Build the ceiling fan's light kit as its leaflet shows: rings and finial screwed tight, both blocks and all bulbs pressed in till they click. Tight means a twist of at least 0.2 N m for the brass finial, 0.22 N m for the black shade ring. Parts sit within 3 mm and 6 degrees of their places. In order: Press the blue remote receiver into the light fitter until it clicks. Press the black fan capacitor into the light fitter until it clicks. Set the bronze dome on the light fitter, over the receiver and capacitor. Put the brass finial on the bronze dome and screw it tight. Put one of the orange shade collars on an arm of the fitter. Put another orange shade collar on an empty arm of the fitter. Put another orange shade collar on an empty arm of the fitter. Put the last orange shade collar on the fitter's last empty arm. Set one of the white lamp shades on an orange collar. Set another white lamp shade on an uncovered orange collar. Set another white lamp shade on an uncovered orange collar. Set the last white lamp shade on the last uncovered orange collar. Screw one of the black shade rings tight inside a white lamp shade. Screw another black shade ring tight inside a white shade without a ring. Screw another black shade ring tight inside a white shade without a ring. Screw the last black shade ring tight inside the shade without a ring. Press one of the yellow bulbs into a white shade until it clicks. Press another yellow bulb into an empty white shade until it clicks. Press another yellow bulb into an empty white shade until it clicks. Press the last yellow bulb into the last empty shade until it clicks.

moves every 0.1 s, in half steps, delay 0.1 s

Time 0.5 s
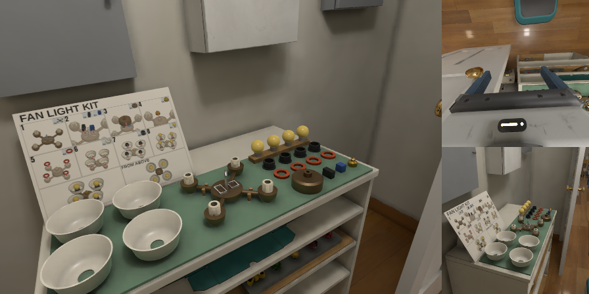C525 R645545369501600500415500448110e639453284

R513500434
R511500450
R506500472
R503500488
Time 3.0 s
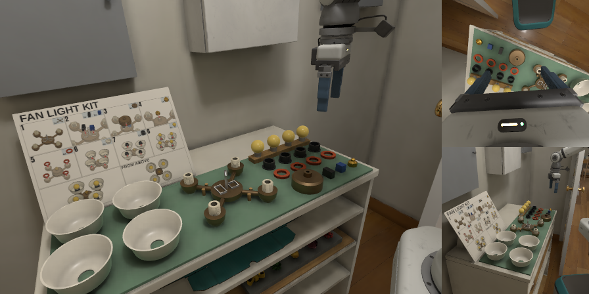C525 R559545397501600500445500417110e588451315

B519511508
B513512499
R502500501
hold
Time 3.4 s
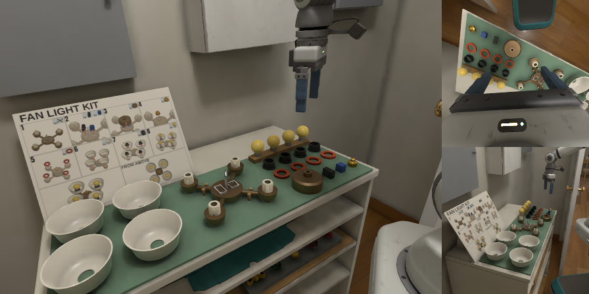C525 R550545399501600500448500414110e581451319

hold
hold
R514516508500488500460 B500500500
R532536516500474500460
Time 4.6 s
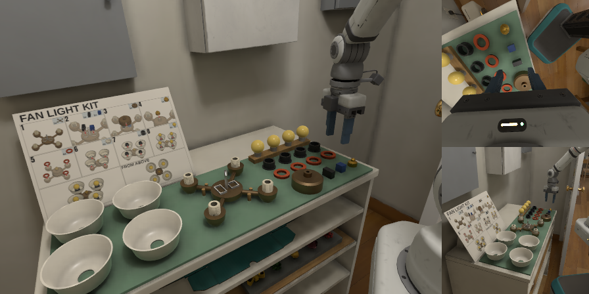C525 R578578413500600499530499405049e581455343

R538568519503468499500
R518548508501484498500
R504528502
R500512500
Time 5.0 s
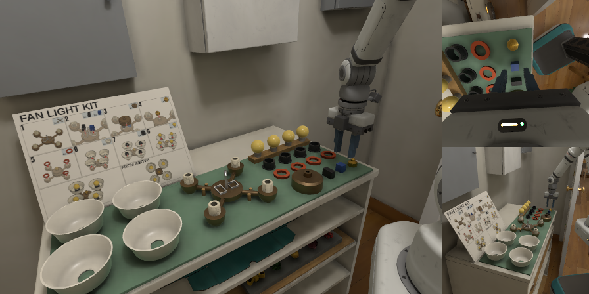C525 R585591416500600499549499413035e584461357

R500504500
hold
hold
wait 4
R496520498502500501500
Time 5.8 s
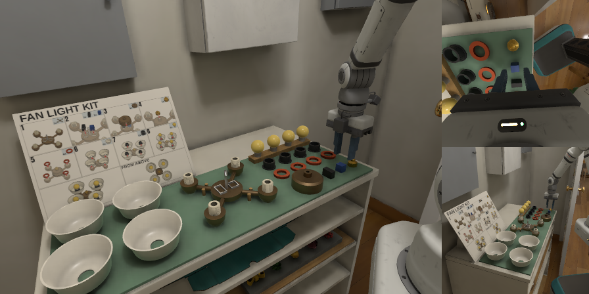C525 R585592416500600500549499413035e584461358

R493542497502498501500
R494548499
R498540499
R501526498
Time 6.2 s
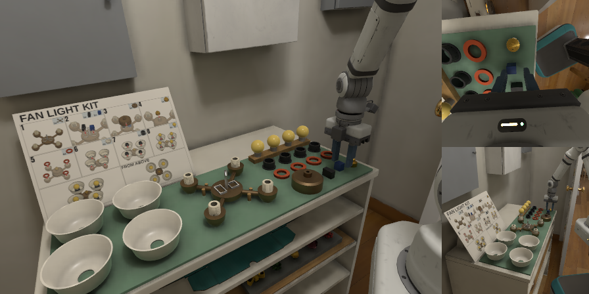C525 R584599416500600500550500413035e584464363

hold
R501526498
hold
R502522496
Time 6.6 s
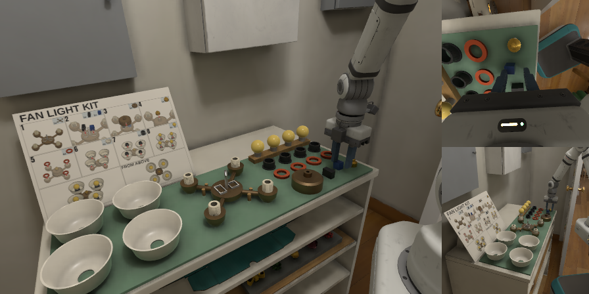C525 R584599416499600503550503413035e584464363

R502502496
R502482496492500499500
R501476498493500497500
R502480496493502497500
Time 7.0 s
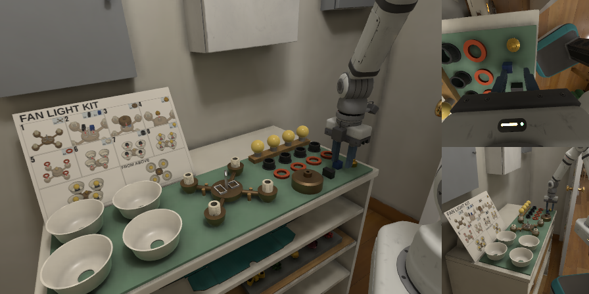C525 R584597416499600501550501413035e584463361

hold
R500500500
hold
hold
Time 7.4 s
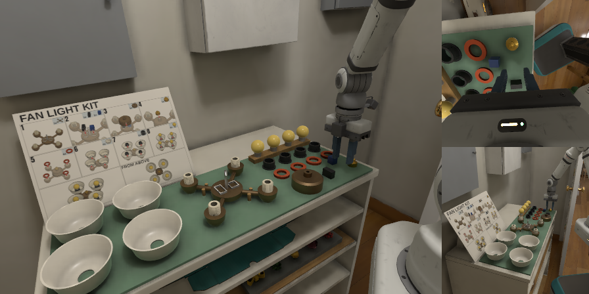C525 R584595416501600497549497413035e584463361

hold
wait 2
R497492518502504501500
R494484539502510501500
R493484556504514502500
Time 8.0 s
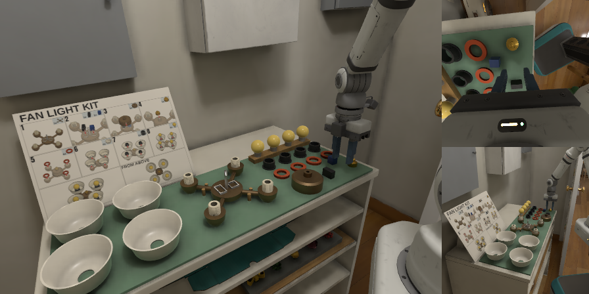C525 R584595417500600498548498412035e583463361

R493492562504516502500
R495514541502512501500
R499534517
R501540503
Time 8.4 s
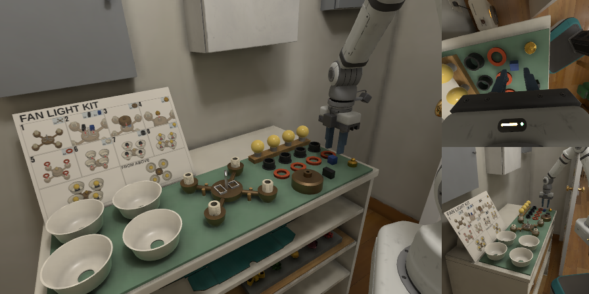C525 R583594428500600500539500408035e583466366

R501534498
R501520498
hold
R500500500
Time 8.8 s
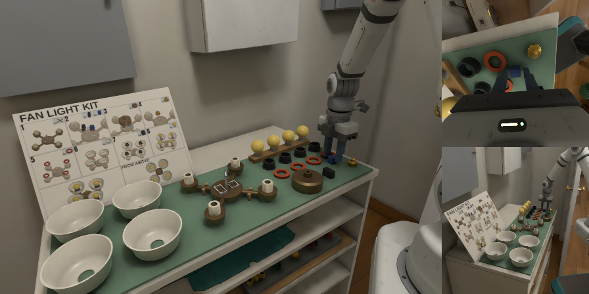C525 R583601428500600500539500408035e583469371

hold
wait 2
R500500500500500500465
hold
hold
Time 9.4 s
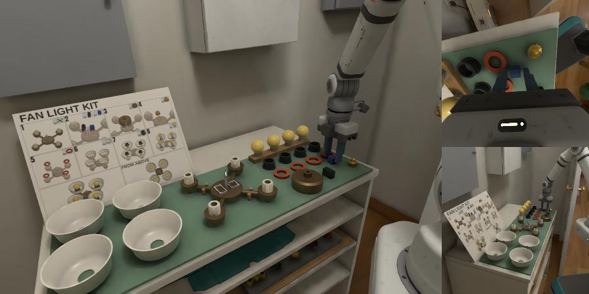C525 R583601429500600500539500408030e583469371

hold
hold
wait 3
R489474495
R474452489
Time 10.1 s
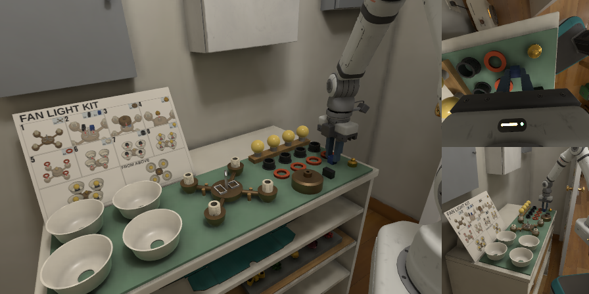C525 R583601429500600500539500408021e583469371

R439450474501498498500
R405464463500496500500
R386476457500494500500
R381484453499494502500
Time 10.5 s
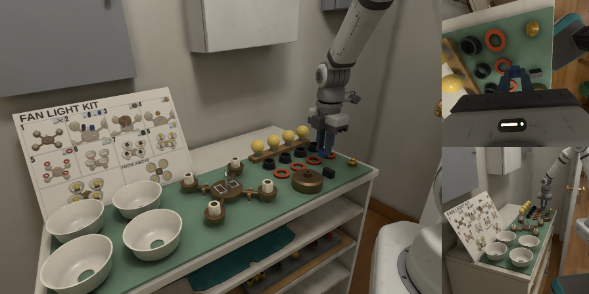C525 R571592424500600501540500408021e577464362

R381486453499494502500
R379488452499496502500
R379486452499496502500
R379486452499494502500
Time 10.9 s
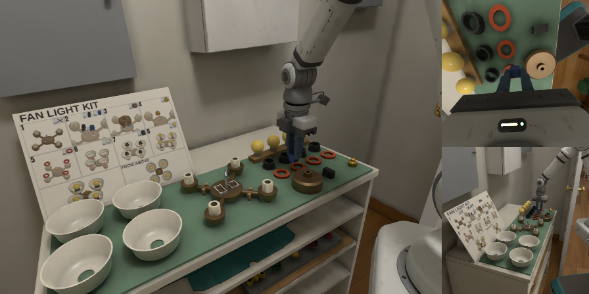C525 R545588414501600501544500410021e567461355

R381486453499494502500
R381488453497496501500
R385496454497496501500
R394504458499496502500
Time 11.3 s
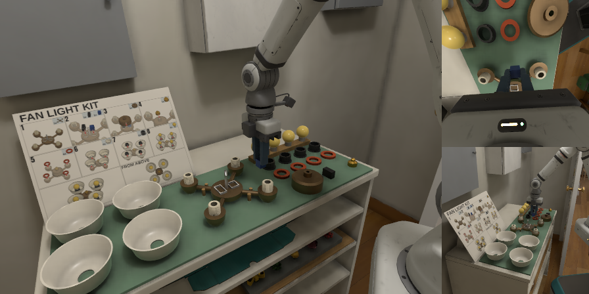C525 R520585404501600501547500412021e557461349

R429516473499496502500
R468524488499498502500
R492522499
R498516499
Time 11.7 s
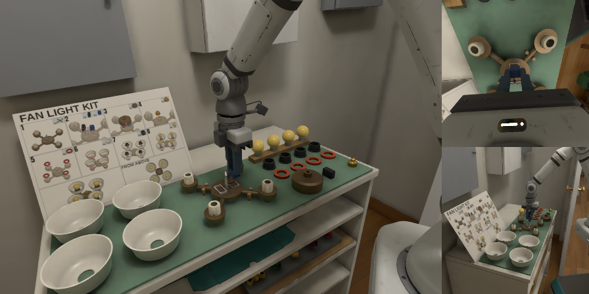C525 R504588398500600500549500413021e549464349

R500510500
R500506500
R500504500
R500502500
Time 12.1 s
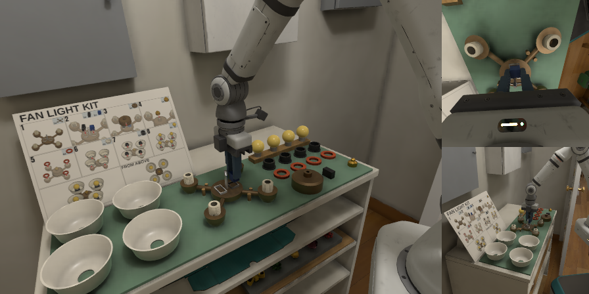C525 R504591398500600500549500413021e548465351

hold
hold
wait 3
R496504500
R493510501
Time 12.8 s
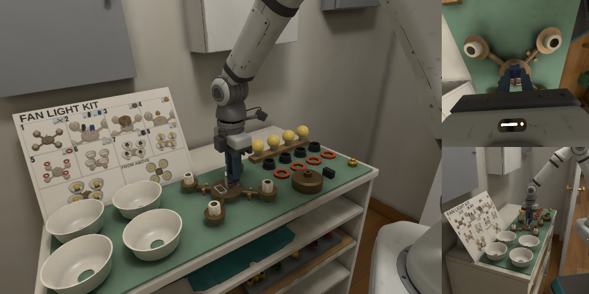C525 R504591398500600500549500413021e548465351

R494510499
R498508499
R501510498
R500516500
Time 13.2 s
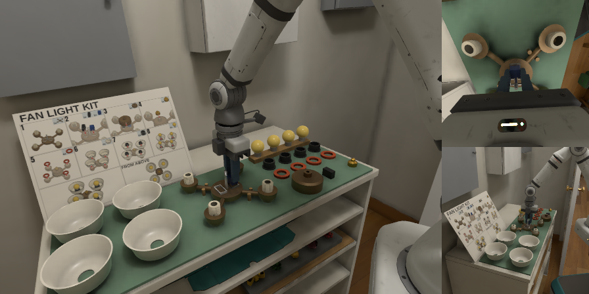C525 R503593398500600500549500413021e546466352

R500518500
R500516500
R502514501
hold
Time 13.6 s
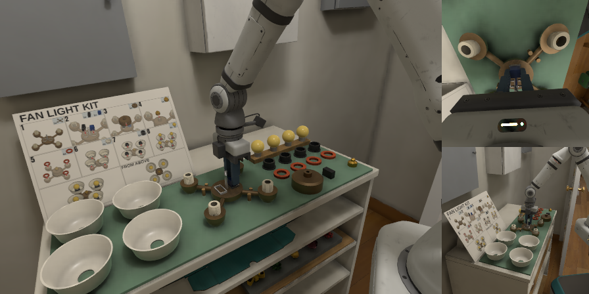C525 R503595398500600500549500413021e545467353

hold
R502504501
R502496501
R502494501
hold
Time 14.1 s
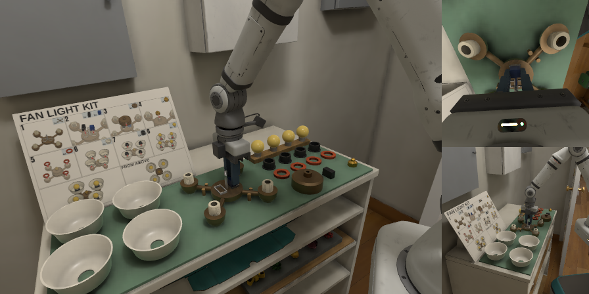C525 R503595398500600500549500413021e545467353

hold
R500494500501500498515
hold
hold
hold
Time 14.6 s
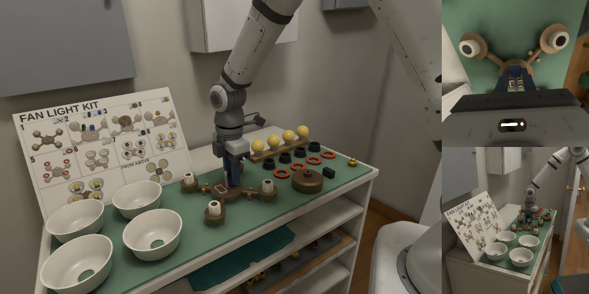C525 R503594398500600500549500413032e545467352

hold
hold
R506472501500500500510
R516448503
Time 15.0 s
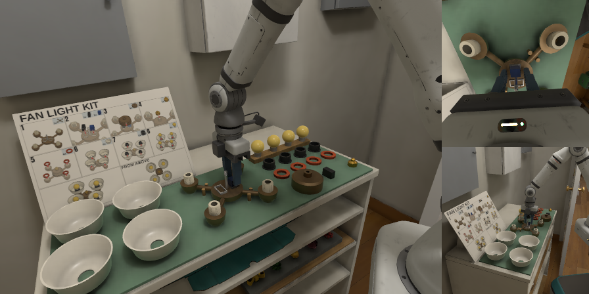C525 R503594398501600500549500413036e545467352

R557448509
R597468518
R620486524
R628496523
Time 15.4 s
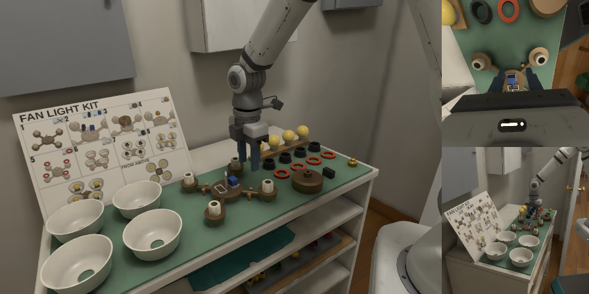C525 R517585400500600500549500413046e555461348

R630502521500500500500
R629504523
R629502523
R628504523
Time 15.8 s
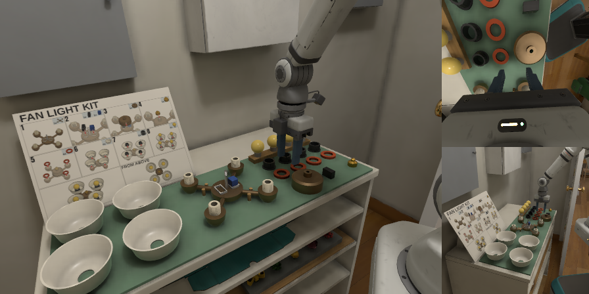C525 R545585405499600500549500413046e568458347

R625508524
R615516521
R579528514
R540534509
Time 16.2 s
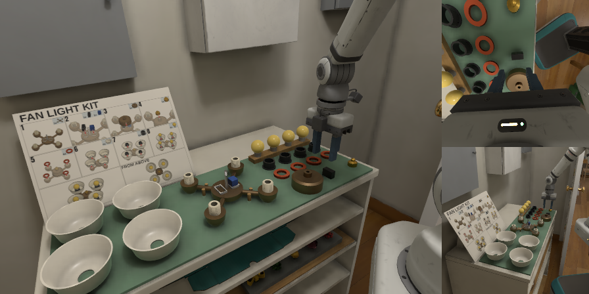C525 R570588409499600500549500413046e577458349

R514526504
R504512502
R501504498
hold
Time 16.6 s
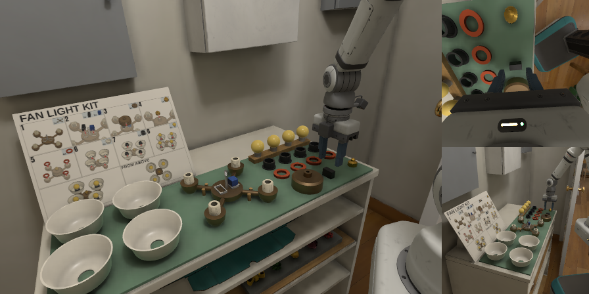C525 R573592410500600500549500413046e579459354

hold
hold
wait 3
R500522500
R500542500
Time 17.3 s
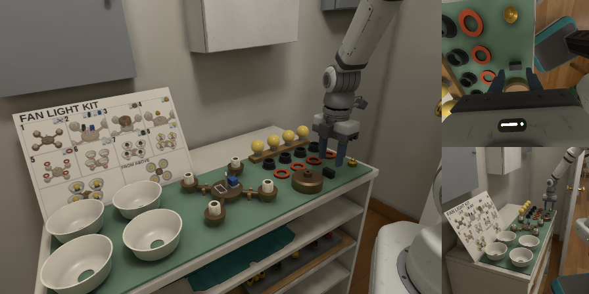C525 R573592410500600500549500413046e579459354

R500546500
R501538498
R501522498
R500508500
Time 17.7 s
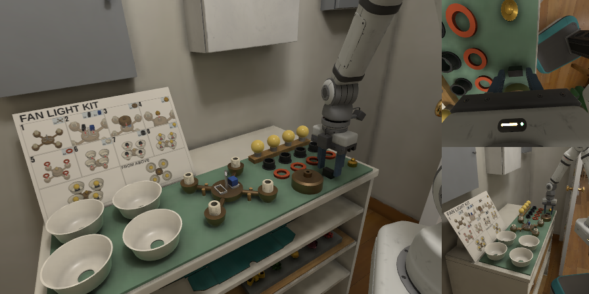C525 R573601410500600500549500413046e578463361

hold
hold
R500500500501500498460
R500500500501500498460
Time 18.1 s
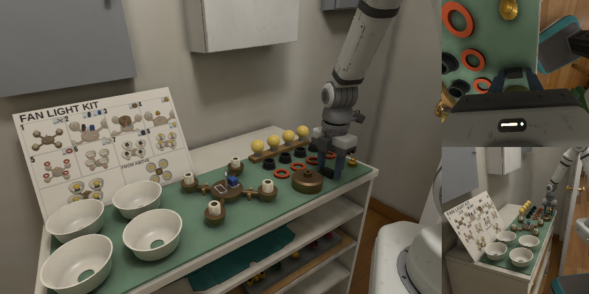C525 R573602410500600500549500413046e578464362

R500498500500500500460
R500498500499500502462
hold
hold
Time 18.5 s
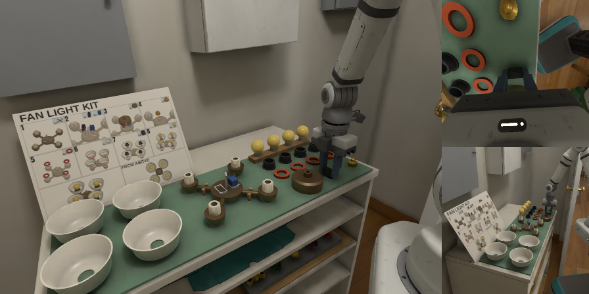C525 R573602410500600500549500413031e578464362

hold
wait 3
R497472501
R492442499
R471416492
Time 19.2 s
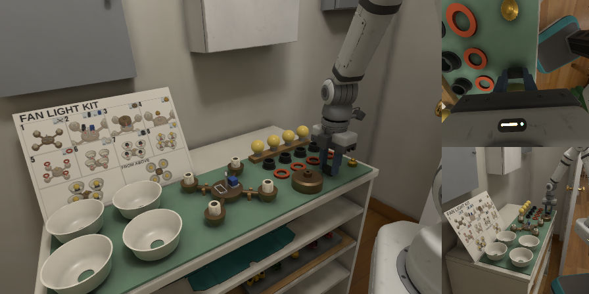C525 R572598410500600500549500413031e578463360

R445410487
R418420482
R398436478
R387452475
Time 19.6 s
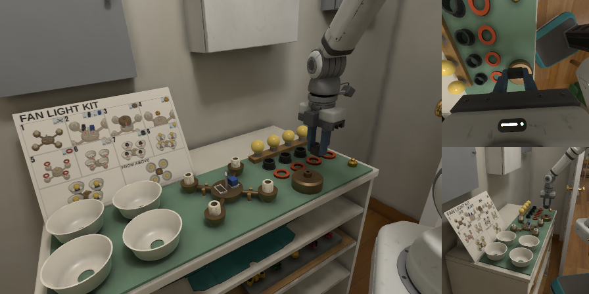C525 R559580407501600500549500413031e576456345

R380462474
R377466473
R377466473
R377466473
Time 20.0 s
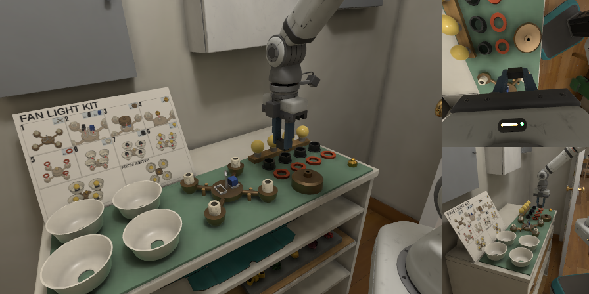C525 R533572401501600500549500413031e570455338

R379470474
R380484474
R385504474
R405540478
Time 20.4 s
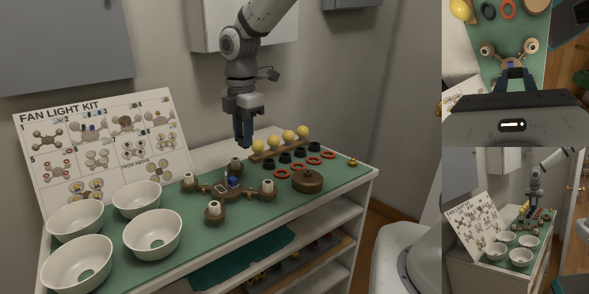C525 R508567396501600500549500413031e561456338

R430572485
R457590492
R477592497
R492574499
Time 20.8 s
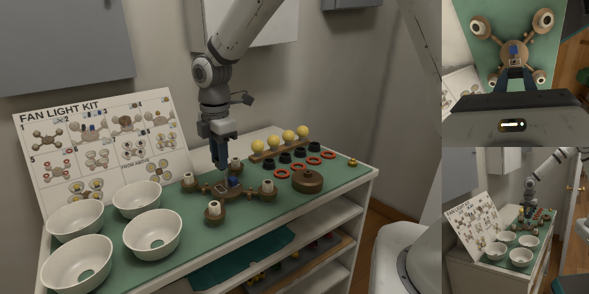C525 R495582393501600500549500413031e548462344

R498548499
R500526500
R500516500
R500510500
